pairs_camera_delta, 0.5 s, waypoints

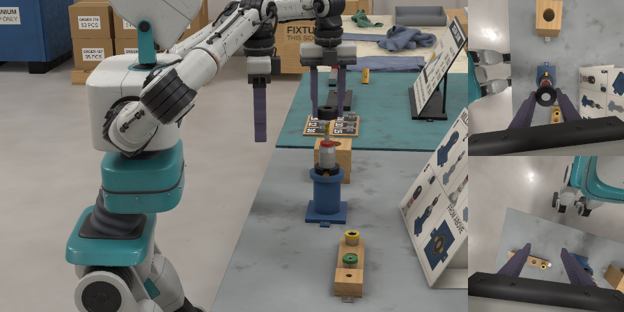R 57 -56 1655, 3 94 33, 2 -33 94, 76. L 226 -108 1866, 3 94 34, 100 -3 0, 49. Base. Camera 805, -3 -94 -34

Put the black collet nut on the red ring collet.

R: position x=+0 y=+0 z=+0 | L: position x=+3 y=+40 z=+15 grip=-10 | base forward=+0 left=+0 turn_left=+0.0
